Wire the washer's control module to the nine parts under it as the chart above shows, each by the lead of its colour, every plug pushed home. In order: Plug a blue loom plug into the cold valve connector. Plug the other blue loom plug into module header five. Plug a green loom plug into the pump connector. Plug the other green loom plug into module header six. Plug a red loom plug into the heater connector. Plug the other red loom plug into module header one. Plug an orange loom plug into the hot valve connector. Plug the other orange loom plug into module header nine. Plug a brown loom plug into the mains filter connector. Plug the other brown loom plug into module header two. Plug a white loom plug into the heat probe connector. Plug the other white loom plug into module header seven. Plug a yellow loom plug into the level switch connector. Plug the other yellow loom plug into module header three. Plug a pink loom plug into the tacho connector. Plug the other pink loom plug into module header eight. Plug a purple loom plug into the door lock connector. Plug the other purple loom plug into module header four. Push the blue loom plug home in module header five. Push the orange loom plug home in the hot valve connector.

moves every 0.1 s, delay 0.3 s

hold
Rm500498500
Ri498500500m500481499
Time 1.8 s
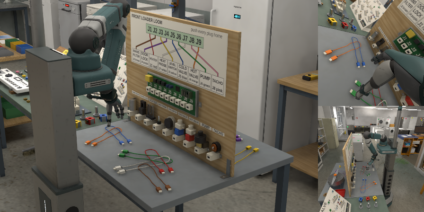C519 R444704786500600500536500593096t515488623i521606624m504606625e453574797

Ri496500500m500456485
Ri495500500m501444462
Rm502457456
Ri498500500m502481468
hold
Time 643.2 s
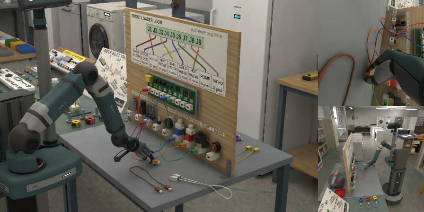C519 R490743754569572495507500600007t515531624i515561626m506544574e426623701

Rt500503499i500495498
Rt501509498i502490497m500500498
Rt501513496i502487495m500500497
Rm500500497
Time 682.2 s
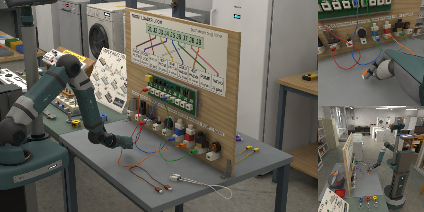C519 R457736779501567574600500499000t510560615i521527613m506548564e407620717

Rt507469509i493543512m500499506
Rt510465509i492548513
Rt513471509i493541514m500499505
Rt516489505i496521510m500499499
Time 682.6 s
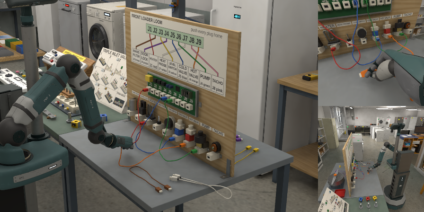C519 R457736779501567574600500499000t508555617i521533614m506545570e407620717

Rt503511498i502483497m500499497
Rt499514497i503480496
Rt499504499i501496499m500499500
R500499501496497498500t499488501i499515501m500500501
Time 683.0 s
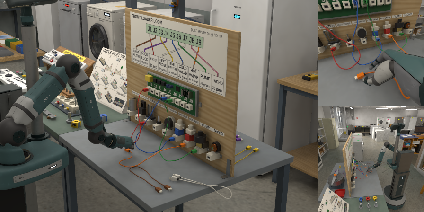C519 R457736779501567574600500499017t516526625i514572627m506544576e407620717

R500498503490493496500t499486501
R500496505485489494500
R500495507482486493500
R501495508480484492500
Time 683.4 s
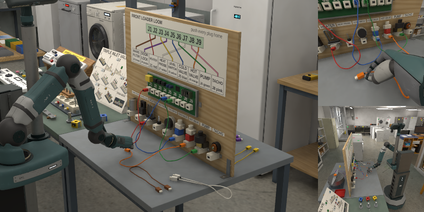C519 R457736779500569573600499501001t515535624i516558625m506543574e407619717

R501496508480483492500
R500496508481482493500
R499496508481481493500
R500496508482481493500
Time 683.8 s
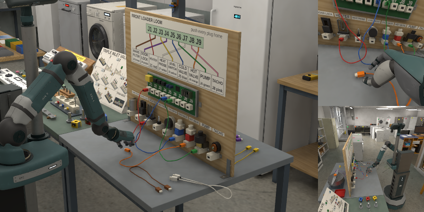C519 R458735781495585552597492522017t515524624i515569626m506543574e404616716

R500496508482480494500
R500497507484481494500
R499497506487483495500
R499498504491489497500
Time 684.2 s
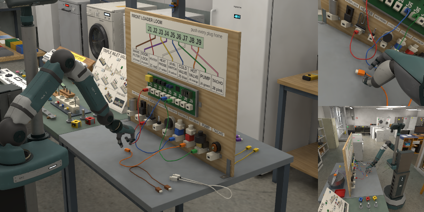C519 R458734783494596528588492547017t515524624i515569626m506543574e402614716

R500499502496495499500
hold
hold
hold
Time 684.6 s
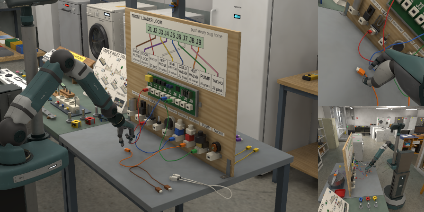C519 R458733785497600503572499570017t515524624i515569626m506543574e401615717

R503506506501502501500
R505513512502503502500
R504520510
R501521504
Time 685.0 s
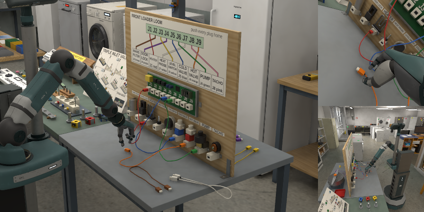C519 R458733786497600503571500571017t515524624i515569626m506543574e401615717

R500516500
R500511500
R500506500
hold
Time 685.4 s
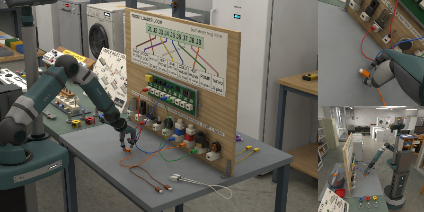C519 R459740789496600504572500569017t515524624i515569626m506543574e405621721

hold
hold
hold
Rt500505500i500494500
hold
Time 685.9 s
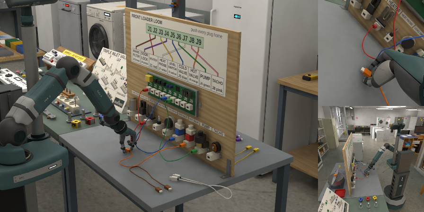C519 R459743789496600504572500569017t515524624i515569626m506543574e405623722

Ri500494500
Rt500504500i500493500
Rt500504500i500494500
Ri500493499
Rt500501500i500497499
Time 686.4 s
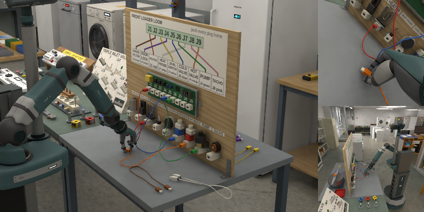C519 R459743789496600504572500569010t515528624i516564626m506543574e405623722

Rt500505499i501493498m500500499
Rt501509497i502490497m500500497
Rt501511497i502490497
Rt501512497i502489497m500500497
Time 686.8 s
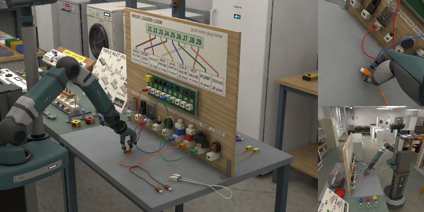C519 R459743789496600504572500569007t515530625i516560626m506543574e405623722

Rm500500497
Ri501489496m500500497
Rm500500497
hold
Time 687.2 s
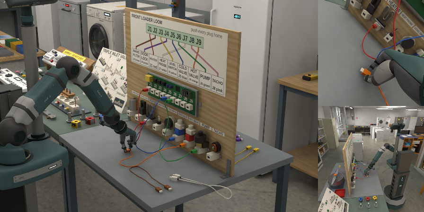C519 R459743789496600504572500569005t515531624i516559626m506544571e405623722

Rm500500497
R500499497503504501500
R500497493508512503500
R500495489513517505500m500500497
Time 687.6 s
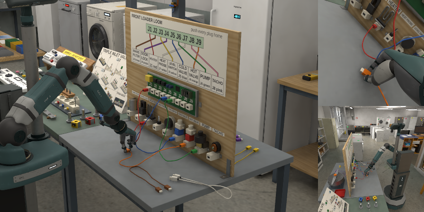C519 R459743789496600504572500569006t515530624i516558626m506544568e405623722

R500495487515519506500
R500497487516520507500
R500499487517520507500m500501498
R500502487517519507500
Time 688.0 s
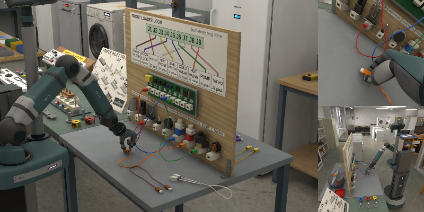C519 R459742786493598519584495554006t515530624i516558626m506544565e405621720

R500504487517518507500
R499505487517517507500
R499504487516516507500
R500503491512511506500
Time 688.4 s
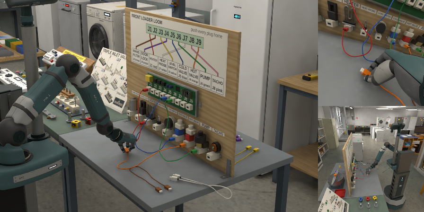C519 R459741782493589546596495526006t515530624i516558626m506545562e406620718

R500502496506505503500
hold
hold
hold
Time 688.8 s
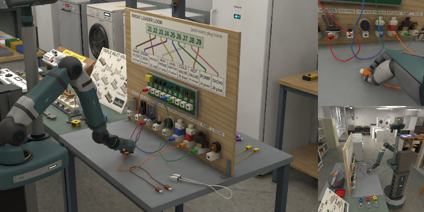C519 R459742778496578563600500506006t515530624i516558626m506545562e409622718

R499502501508504500500t502509498i502491498
R499505502516507500500t502508498i501493498
R498507502521508499500t502507498i501494498m500500501
R498507501523508499500t501506498m500500502
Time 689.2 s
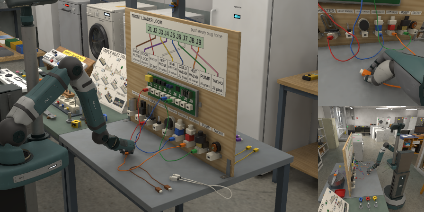C519 R459742778497576565600500505006t515530624i516558626m506545562e409622718

R498506499522507500500i501494498
R499504498519505500500i500495499m500499502
R499502499512503499500t500505499m500499502
R500501499505501499500m500499502
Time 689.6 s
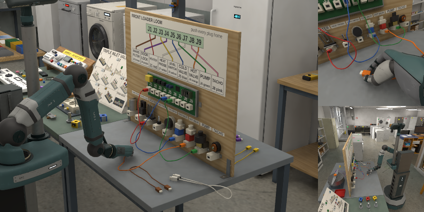C519 R459744780506555583600499494007t516530624i516559626m507545563e413632723

Rm500500502
R500500500
R500499500t500507498i501493498m500500502
R500494499t501513497i502488496m500500501
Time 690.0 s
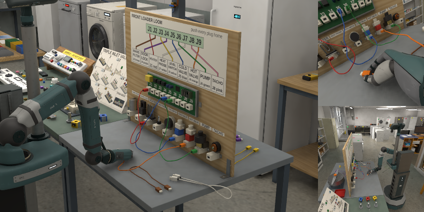C519 R459744780511539591599500488006t516530624i516559626m507544566e415639725

R500486497t501519494i503482493m500500499
R501474493500501500500t502519494i504481493m500500497
R505463489500503501500t502519494i504480493
R515457483501505501500m500500497
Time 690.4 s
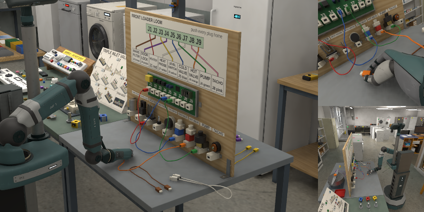C519 R459742779511539591599500488005t515531624i516559626m507544567e415638725

R525454478501507501500m500501498
R531455476501508501500
R533456474502509501500
R533457472502509501500t505519494i499481492
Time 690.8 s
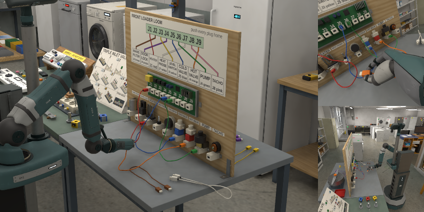C519 R463726773516539591599501483004t514532624i520558627m507544564e412625718

R533457470501509500500
R532457469501509500500
R531457468502509501500
R530458468501509501500
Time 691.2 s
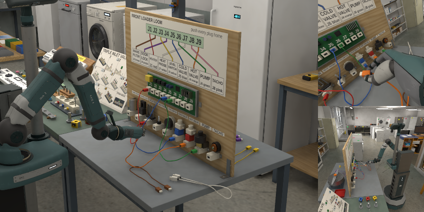C519 R477707762527537589595503470005t515531624i518558626m507545563e407610704

R528460468501508500500
R522467473501507500500
R516476479501505501500
R509487488
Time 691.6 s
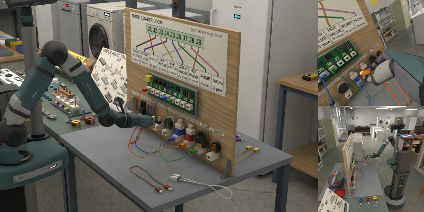C519 R491688748537535586591504458005t517531624i516558626m507545563e400601692

R503496495500501500500
R501500499
hold
hold
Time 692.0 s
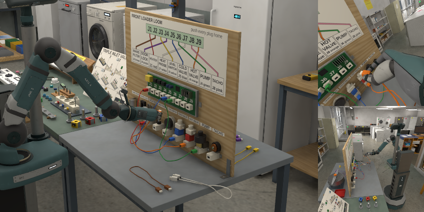C519 R496680741542535584588506453005t517531624i516558626m507545563e395596687

Rt500519494
B495500496
B486500488
B475500478
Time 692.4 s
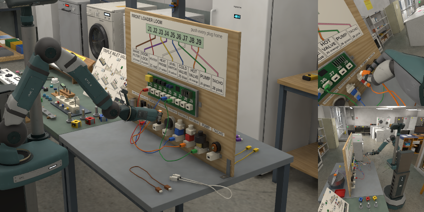C519 R496680741543535583588506453005t517531624i516558626m507545563e395597686

R498499501 B465501470
B457501463
R500499499 B450502458
B443503452
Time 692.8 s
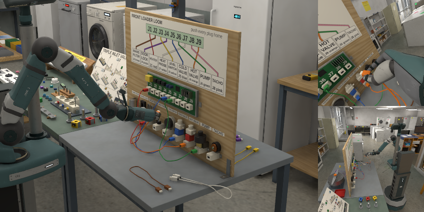C519 R495680740545535582586506450005t516531624i516558626m507545563e392597689

B437503448
R499500500 B434503447
B433504444
B432504442
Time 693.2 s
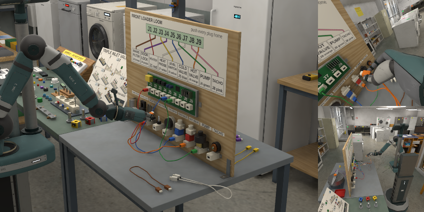C519 R486680736557535574578506438005t516531624i516558626m507545563e378596700

B434504446
R501500500500500500500 B436503448
B441503452
B446503456
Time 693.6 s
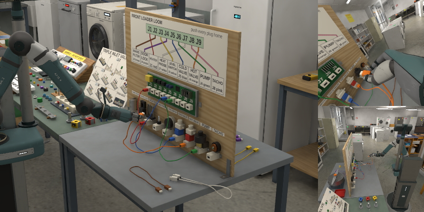C519 R474680735569535564566505425005t516531624i516558626m507545563e363596717

R500500499 B453502461
B461502469
R500500500 B471501476
B480501485
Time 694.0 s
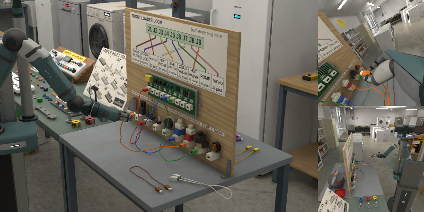C519 R466680735577535554556505417005t516531624i516558626m507545563e351597734

R501500500 B491501493
B492501504
B482500517
R499500502 B467500535
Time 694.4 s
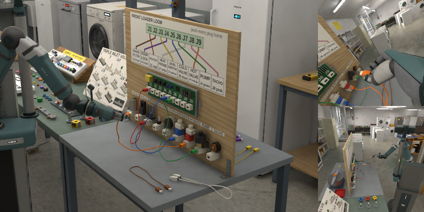C519 R461680737581535548549505413005t516531624i516558626m507545563e347596744

R498499507 B454498549
B447498557
B446497557
R500499499 B451498553
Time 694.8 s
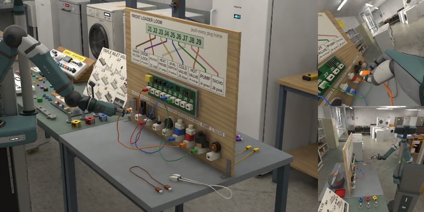C519 R461680751578535552553506416005t516531624i516558626m507545563e346597754

B462498542
R500500498 B477499526
R500501496
R501500496
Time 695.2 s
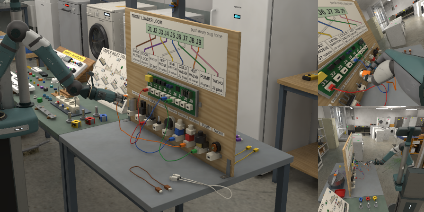C519 R454680803568535564567505426005t516531624i516558626m507545563e341597783

R501500498
hold
hold
hold
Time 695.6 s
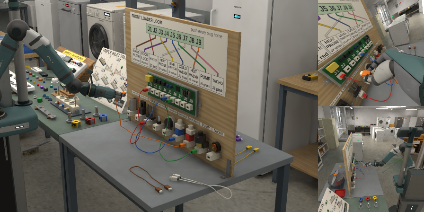C519 R452680811566535567569506428005t516531624i516558626m507545563e339597790

hold
hold
hold
hold
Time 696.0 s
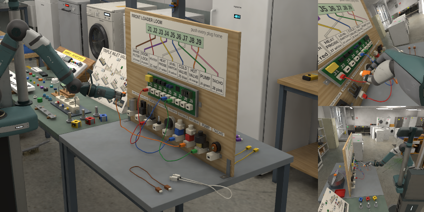C519 R452680811566535566569505428005t516531624i516558626m507545563e339597790

hold
Rt500519493
R500500501500500500500
hold
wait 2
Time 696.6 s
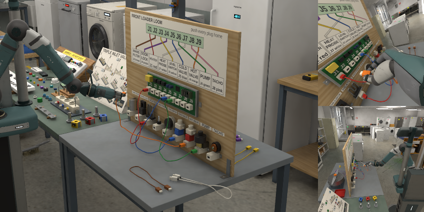C519 R452680811566535566569505428005t516531624i516558626m507545563e339597790

hold
hold
R505499487500502500500
R511499473500505500500
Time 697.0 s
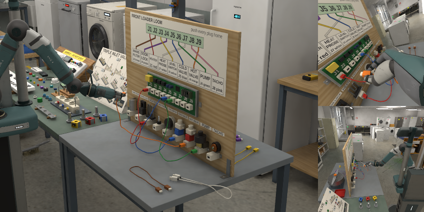C519 R452680811566535567569506428005t514531624i516558626m507545563e339597790

R516500459500508500500t503519494
R518501449500510500500
R517500443500510500500
R516500440500511500500
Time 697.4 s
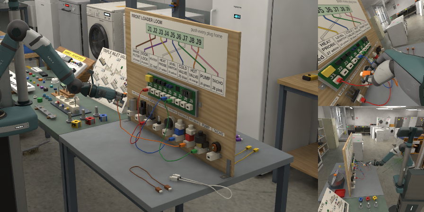C519 R454680805568535564567505426005t514531624i516558626m507545563e340597789

R513500438500511500500
R511500437500511500500
R508500437500511500500
R506499438500510500500
